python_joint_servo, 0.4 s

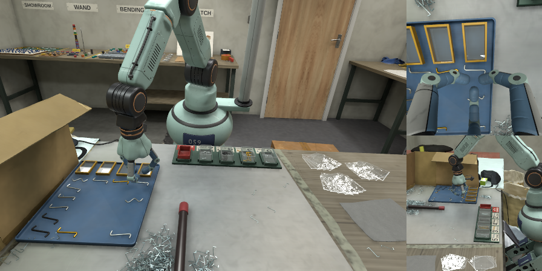R joints 20 29 101 2 47 -79, 418 -172 42, -12 1 -99, 54 84 -6, 18, tips 0 -17 132, 15 8 132, -15 8 132. Torso joints 168. Base. Camera 1017 14 488, -89 1 -45, -1 100 4
arm.servo_j([0.352, 0.499, 1.760, 0.039, 0.821, -1.374])
arm.gripper.move(0.018)
arm.move_thumb(0.000, -0.017, 0.132)
arm.move_index(0.015, 0.008, 0.132)
arm.move_middle(-0.015, 0.008, 0.132)
torso.move(0.168)
base.move(0.000, 0.000, 0.000)

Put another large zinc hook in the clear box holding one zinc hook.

arm.servo_j([0.349, 0.542, 1.786, 0.041, 0.751, -1.376])
arm.gripper.move(0.019)
arm.move_index(0.015, 0.009, 0.132)
arm.move_middle(-0.015, 0.009, 0.133)
